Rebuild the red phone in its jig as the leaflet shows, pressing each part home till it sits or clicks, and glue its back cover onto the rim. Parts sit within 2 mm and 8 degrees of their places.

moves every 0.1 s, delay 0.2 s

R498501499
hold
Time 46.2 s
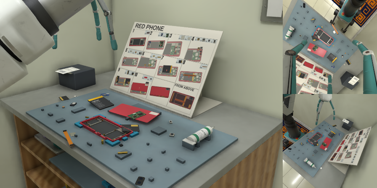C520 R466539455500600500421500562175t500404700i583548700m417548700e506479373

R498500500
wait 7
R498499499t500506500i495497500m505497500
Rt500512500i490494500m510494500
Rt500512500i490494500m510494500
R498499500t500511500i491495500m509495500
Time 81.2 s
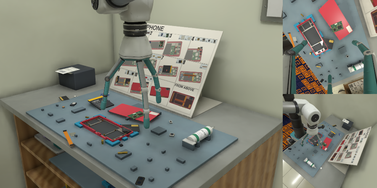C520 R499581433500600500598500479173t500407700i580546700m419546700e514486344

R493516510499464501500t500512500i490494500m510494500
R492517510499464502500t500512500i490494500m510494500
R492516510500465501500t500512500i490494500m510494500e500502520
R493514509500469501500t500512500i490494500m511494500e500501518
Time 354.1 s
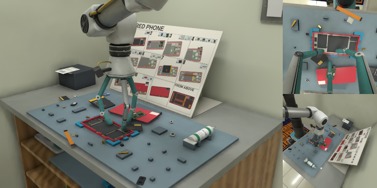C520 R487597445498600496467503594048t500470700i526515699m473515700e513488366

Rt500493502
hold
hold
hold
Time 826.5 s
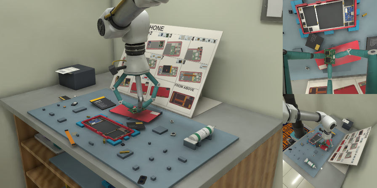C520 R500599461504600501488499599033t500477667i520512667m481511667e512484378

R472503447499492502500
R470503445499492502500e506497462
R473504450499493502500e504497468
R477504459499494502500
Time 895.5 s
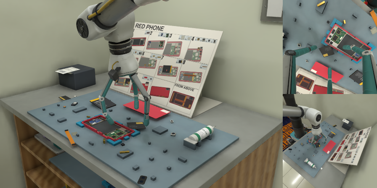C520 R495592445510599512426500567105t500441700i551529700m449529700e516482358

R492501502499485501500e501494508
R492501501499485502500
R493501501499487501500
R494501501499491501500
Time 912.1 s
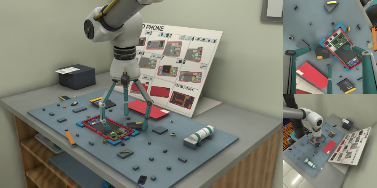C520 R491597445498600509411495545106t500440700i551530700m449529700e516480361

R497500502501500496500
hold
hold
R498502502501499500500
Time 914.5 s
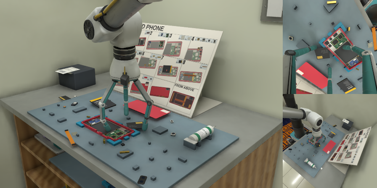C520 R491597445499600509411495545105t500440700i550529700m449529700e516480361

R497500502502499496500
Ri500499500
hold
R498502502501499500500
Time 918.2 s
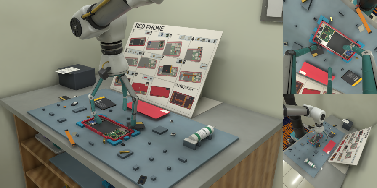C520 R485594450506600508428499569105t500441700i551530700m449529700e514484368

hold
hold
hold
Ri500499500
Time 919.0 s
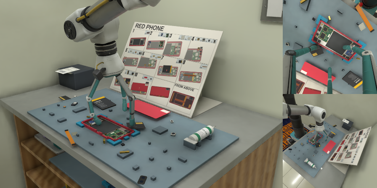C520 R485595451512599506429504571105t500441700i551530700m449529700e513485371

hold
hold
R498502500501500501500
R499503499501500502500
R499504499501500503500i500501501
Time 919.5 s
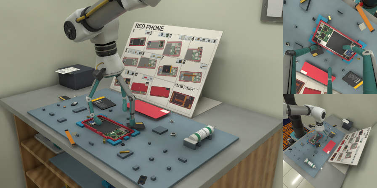C520 R485595451512599506429504571105t500441700i551529699m449529700e513485371

R500504499501500503500
Ri501501501
hold
hold
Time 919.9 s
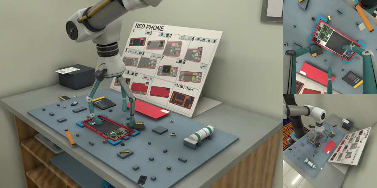C520 R485596451509599507429501571105t500441700i550529699m449529700e514485370

Ri501502501
hold
Ri501502500
Ri502503500
hold
Rt500499500
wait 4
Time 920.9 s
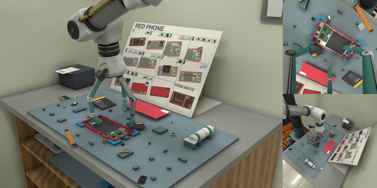C520 R485596451508599507429501571105t500441699i551530700m449529700e514485370

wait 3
R499504499501500501500
R499504499501500503500
R500505498501500504500i502502500
R500505498502500504500
R500506499
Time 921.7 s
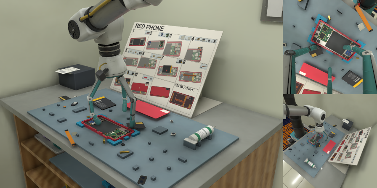C520 R485596451507600507429500571106t500440699i552531700m449529700e514484369

R500506500i501500500
R501506500
R501506501t500500501
Ri500499500
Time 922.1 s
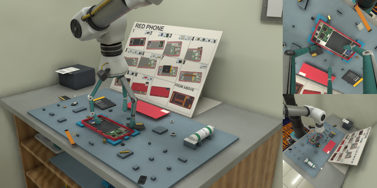C520 R485595451505600508429498571107t500441699i552531700m449529700e514484368

Ri499499500
Rt500500501i498499500
hold
Ri498499500
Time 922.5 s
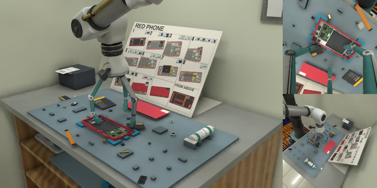C520 R485595451505600508429498571107t500440699i553530699m449529700e514484369

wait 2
Ri498499501
hold
Rt500501501
hold
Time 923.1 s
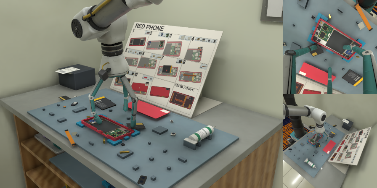C520 R486595451505600508429498571106t500440700i551530700m449529700e514484369

hold
hold
Rt500501500i499499500
hold
hold
hold
hold
hold
Ri500499500
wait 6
Rt500502501
hold
hold
Ri501499500
hold
hold
hold
Ri501500500
hold
Rt500501500
hold
hold
hold
hold
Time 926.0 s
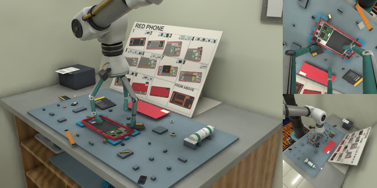C520 R486596451505600508429498571105t500441699i551529699m449529700e514484369

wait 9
Rt500501501
hold
hold
Ri502500501
hold
hold
hold
hold
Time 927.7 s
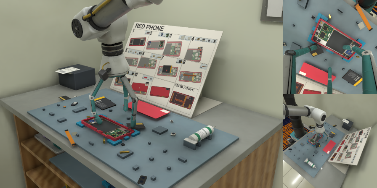C520 R486595451505600508429498571105t500441700i551529700m449529700e514484369

Ri502501500
hold
hold
hold
hold
Ri502501500
Ri502501499
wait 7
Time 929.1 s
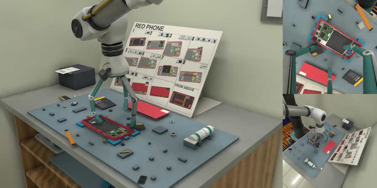C520 R486595451505600508429498571106t500441700i552530699m449529700e514484369

Ri500500501
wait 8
Ri499499500
hold
hold
hold
hold
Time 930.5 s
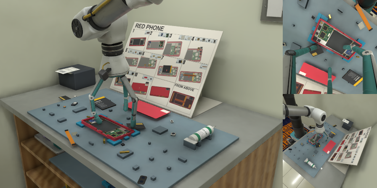C520 R486595451505600508429498571106t500441700i552530699m449529700e514484369

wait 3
Rt500502500
hold
hold
Ri499499501
hold
hold
Ri498499500
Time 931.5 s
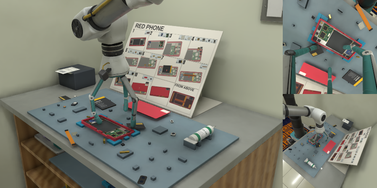C520 R486595451505600508429498571106t500441699i552530700m449529700e514484369

hold
hold
hold
hold
Rt500501501
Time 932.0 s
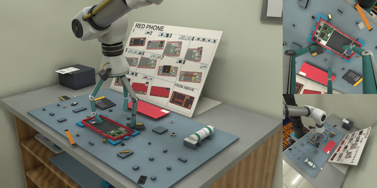C520 R486596451505600508429498571105t500441699i550529700m449529700e514484369

Ri500499500
hold
hold
hold
hold
Rt500502501i501500500
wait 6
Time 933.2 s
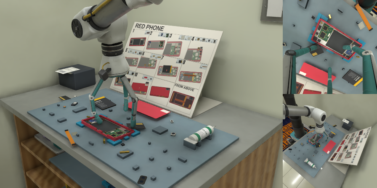C520 R486595451505600508429498571105t500441700i551529699m449529700e514484369

hold
hold
hold
Rt500501500
Ri501500500
hold
hold
hold
Ri502501501
Rt500501501
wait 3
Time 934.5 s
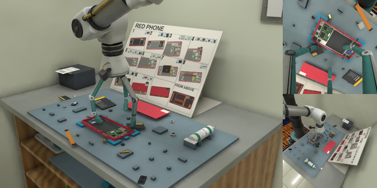C520 R486595451505600508429498571105t500441700i551529700m449529700e514484369

Ri502501500
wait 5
Ri503501500
hold
Ri503501499
hold
hold
R498505498501499500500
R497504498500499499500
R496503497500500498500i500500501
R495502497500500497500
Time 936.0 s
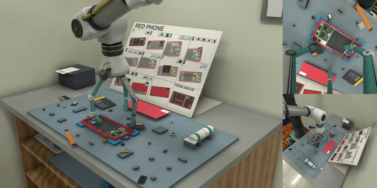C520 R486595451505600508429498571106t500441700i553530699m449529700e514484369

R495500497
R496498498i499499500
R497496499t500499500
R498494500t500499499i499499500
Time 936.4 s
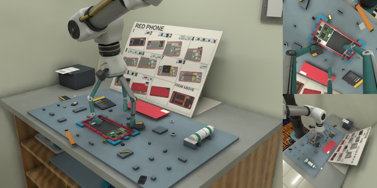C520 R485595451508599507429501570106t500442700i553530700m449529700e514485370

hold
Ri499500500
hold
hold
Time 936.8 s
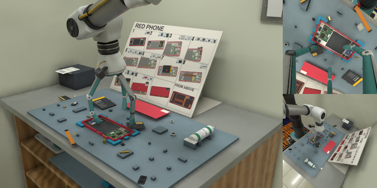C520 R485594451508599507429501571106t500441699i552530700m449529700e514484369

R500500499500494500500
R501500499500487500500
R502500499499482500500
R502501499499481500500
R501501499499481500500
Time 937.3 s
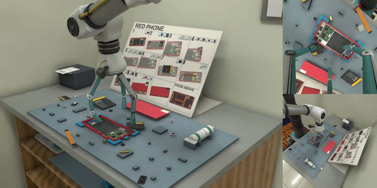C520 R485594451508599508425500567106t500441699i551530700m449529700e514483369

R501501499500481501500
R501500499500480501500e502491502
R502500500500480500500
R502500500500480500500
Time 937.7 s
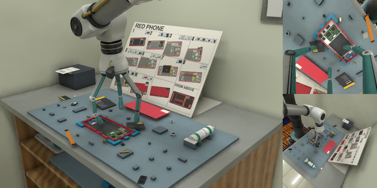C520 R486594451505600508413501549106t500441699i551530700m449529700e515481368

R501501499500481500500
R502500499501481500500
R501501499500482500500
R500504499500487500500
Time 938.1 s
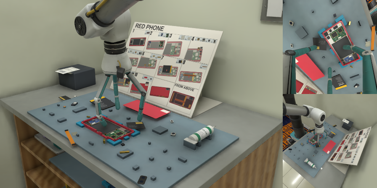C520 R487594451503600510404500527106t500441699i551530700m449529700e516479368

R499507500500493500500
R498507500
R498505500
hold
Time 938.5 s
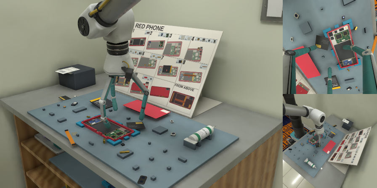C520 R487595451501599510401500511106t500441699i551530700m449529700e516478368

hold
hold
R499502499
hold
R499503499
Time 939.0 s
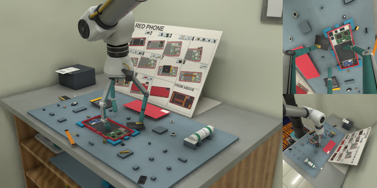C520 R487596451501599510401500511106t500441699i551530700m449529700e516478368

R499504500
R498505500
R498506500
Ri500499501
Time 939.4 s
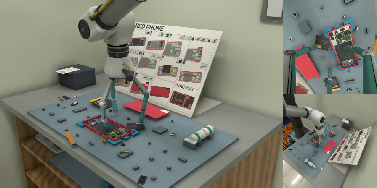C520 R487596451501599510401499511106t500441699i551530699m449529700e516478368

R499505499
hold
hold
R499505499501500499500
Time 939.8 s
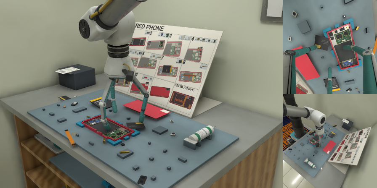C520 R487596451500600509401499511106t500441699i551529699m449529700e515479369

Ri500500502
hold
hold
R499506499
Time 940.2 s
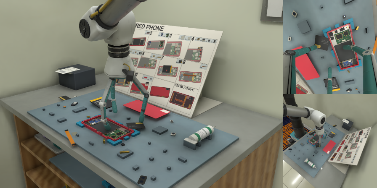C520 R487596451500600509401499510105t500441699i551530699m449529700e515478369

R499507499
R499508499
R499509499
Ri500500502
R499509499
hold
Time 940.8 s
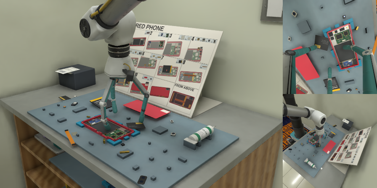C520 R487596451499600508401498510105t500441699i551529699m449529700e515478370

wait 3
Rt500500501
hold
hold
R499508498
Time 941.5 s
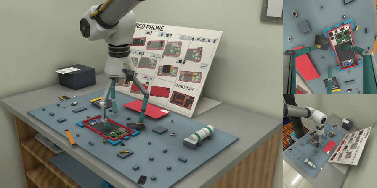C520 R487596451500600508401499511105t500441700i551530699m449529700e515478370

R499506498
R499504498
R499503498i500500502
R498501499
R498499499
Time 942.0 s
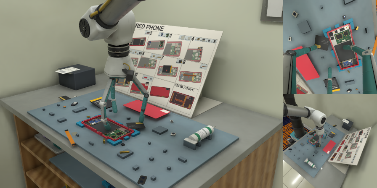C520 R487596451500600508401499510105t500441700i551530700m449529700e515478370

R498497499
R498496499t500500499
R498494499
R499493500i500500499
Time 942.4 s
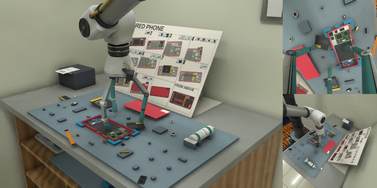C520 R487596451500600509401499510105t500441700i551530701m449529700e516478369

R499495500i500500498
hold
hold
hold
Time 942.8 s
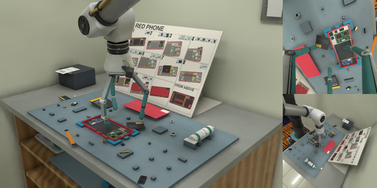C520 R487593451501599510401499511105t500441699i551530700m449529700e516477368

R491500501500503500500t500506500i496497500m504498500
R484500502499506501500e498502511
R477501504499508502500t500506500i496497500m504498500e497504514
R476501504498509502500t500503500i496498500m504498500
R476502505499509502500t500505500i493496500m506497500
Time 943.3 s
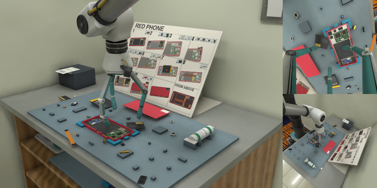C520 R486593451501600510401499513098t500446699i548528699m452528700e516478368

R477501504499509502500t500515499i481489498m519490498
R483501502499506502500t500503500i496498500m503498500
R490501501t500494500i506504500m495503500
R496502501t500489501i513508501m488507501
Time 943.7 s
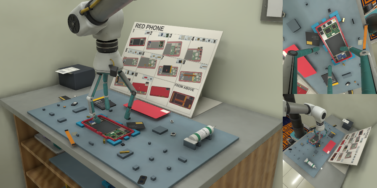C520 R478593453499600508403497523077t500455699i538522699m461523699e515480372

R498503501
R499504501499500501500
R499504501t500499500
hold
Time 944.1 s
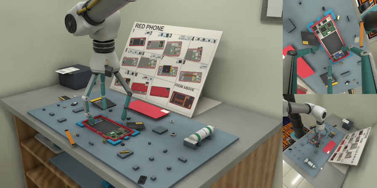C520 R476594453498600508404496526092t500448700i546526699m455526700e514480373

R498502500
R498501499
hold
hold
R499502499
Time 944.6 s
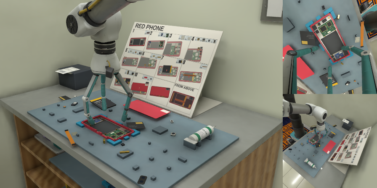C520 R476595453497600507404495526094t500447700i546527699m454527700e514481374

R499503499
R499504499
R499505499500500501500
R499505499
R499505499
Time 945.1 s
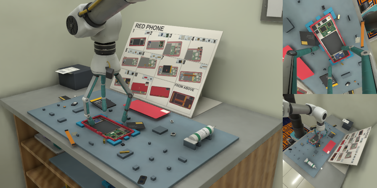C520 R476595453497600507404495526094t500447700i546527699m454527700e514481374

R499503499
R499502498
hold
R499502497
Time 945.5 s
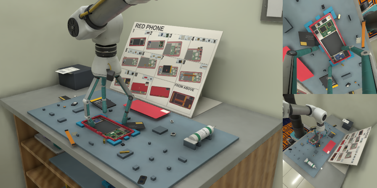C520 R476597453496600507404494526094t500447700i546527699m454527700e514482374

R500502497i500499500
R500502497
hold
hold
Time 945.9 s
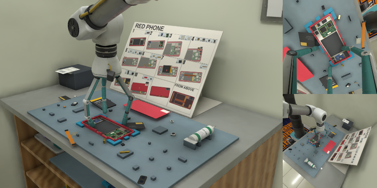C520 R476597452496600507404494526093t500447700i545527699m454527700e514482373

Ri501499501
hold
Rt500499500i502498501
Ri502498500
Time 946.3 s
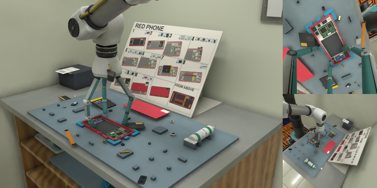C520 R477597452496600507404494526093t500447700i545527699m454527700e514482373

Ri503498500
hold
R499502499500500499500
hold
Rt500496500i504501500m498501500
R498503498i505501500
R498503498500500498500t500495500
Ri504502501
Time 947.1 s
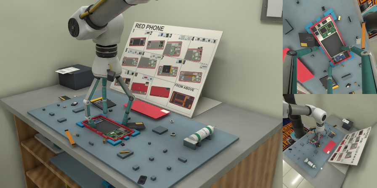C520 R477597452496600507404494526094t500447700i546526699m454527700e514482373

Rt500495500i504502501
Rt500495500i504503501
hold
Rt500495500i505504501
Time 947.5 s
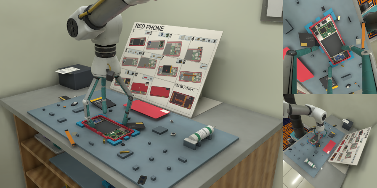C520 R476597452497600506404495526096t500446700i548526699m452528700e514482374

Rt500494500
hold
Ri505505500
Rt500494499
hold
Rt500493499i506506500
Rt500492500i507507501m498501500
Rt500491500i508508501
R499504499
Rt500488500i510510500m497501500
R499504500t500487500i511511500
Rt500487500i512512500
